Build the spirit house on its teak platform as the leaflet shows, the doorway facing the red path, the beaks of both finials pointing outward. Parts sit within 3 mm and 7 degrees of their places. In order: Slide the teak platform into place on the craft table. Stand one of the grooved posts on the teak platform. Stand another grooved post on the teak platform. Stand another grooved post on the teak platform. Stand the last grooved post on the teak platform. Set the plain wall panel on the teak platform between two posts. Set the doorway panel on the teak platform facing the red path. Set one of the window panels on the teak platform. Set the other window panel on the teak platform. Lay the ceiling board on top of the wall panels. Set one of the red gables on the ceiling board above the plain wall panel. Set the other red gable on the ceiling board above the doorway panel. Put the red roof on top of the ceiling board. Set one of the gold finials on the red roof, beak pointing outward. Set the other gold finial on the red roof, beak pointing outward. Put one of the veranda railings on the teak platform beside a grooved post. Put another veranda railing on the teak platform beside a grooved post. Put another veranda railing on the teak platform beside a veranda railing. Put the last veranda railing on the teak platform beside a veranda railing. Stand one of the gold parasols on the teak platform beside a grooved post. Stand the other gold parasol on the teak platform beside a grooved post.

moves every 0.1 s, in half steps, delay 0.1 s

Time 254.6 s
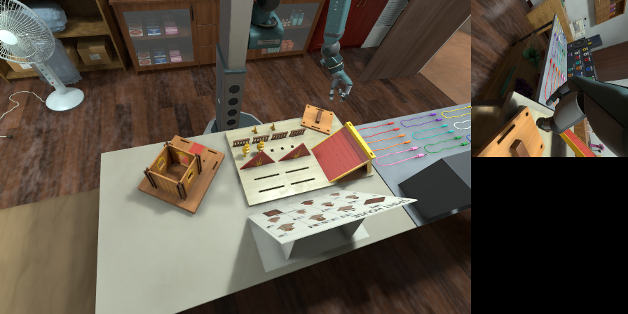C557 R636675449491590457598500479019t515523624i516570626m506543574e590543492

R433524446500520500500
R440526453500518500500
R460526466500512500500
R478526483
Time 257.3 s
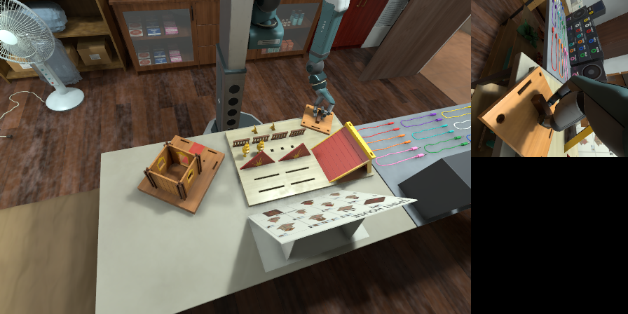C557 R621689437484590460593500464007t515529625i516560627m506543575e590553479

Rt500504499i501494498m500500499
Rt501510497i502488496m500500497
Rt501516495i503482494
Rt501517494i503482493m500500497
Rt502518494i503481493m500500497
Ri503482493m500500497
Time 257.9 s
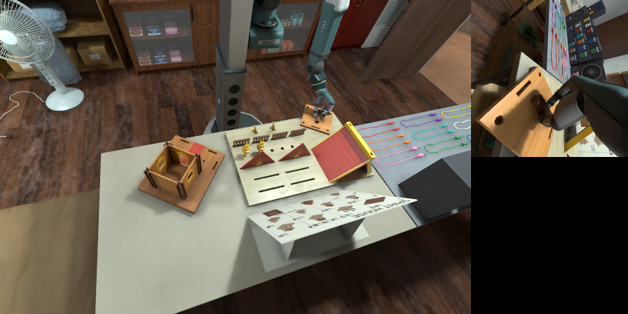C557 R621689437484590460593500464005t516531624i517558626m506544570e590553479

Rt501517495m500500497
R500498500m500500497
R500492500
R500486500t501518494m500500497
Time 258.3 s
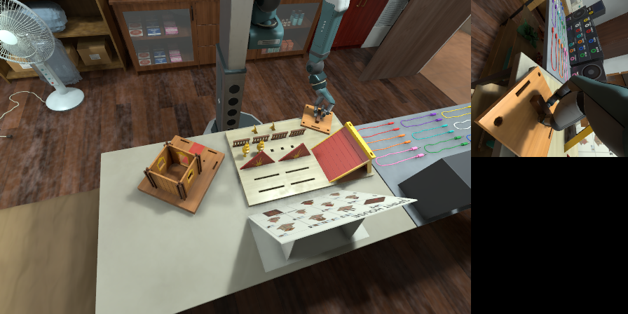C557 R621688437484590460593500464005t516530624i518558626m506544567e590553480

R500482500
R500478500m500500497
R500476500
R500480500
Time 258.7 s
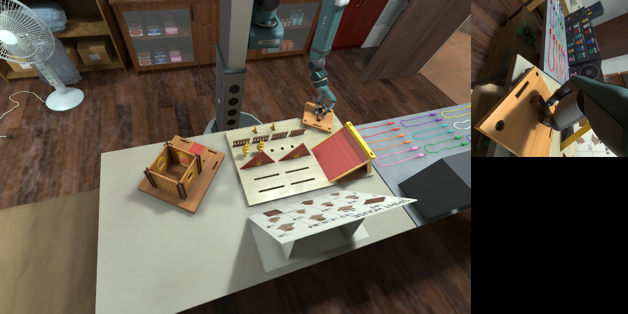C557 R621683437484590460593500464005t515531624i518558626m506544564e588549482

R499490502t503517495m500501499
R500496500
hold
hold
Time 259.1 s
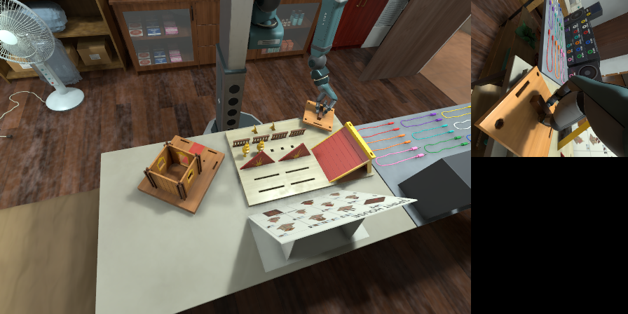C557 R621683437484590460593500464006t516531624i518558626m506545563e587548483

hold
R511478498500498500500
R525454495498496499500
R546438492498494499500
